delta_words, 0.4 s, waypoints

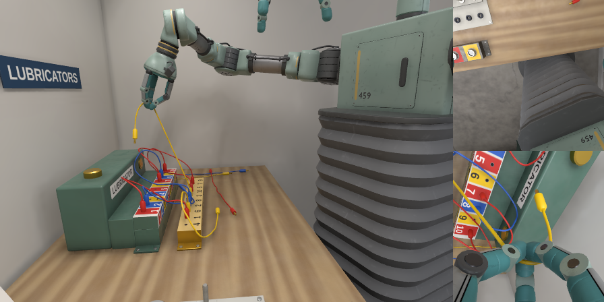R -234 37 793, -42 91 0, -91 -42 1, 0, tips 0 -9 147, 4 0 147, -6 -1 148. L 115 -134 556, 0 100 0, -40 0 91, 142, tips 0 82 147, 71 -41 147, -71 -41 147. Base. Camera 384, -1 23 97, 100 3 0

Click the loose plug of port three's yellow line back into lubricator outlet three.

R up 4 cw 1 open 55t500534474i462480457m542480456 L near 1 tipaway 0 B500500500
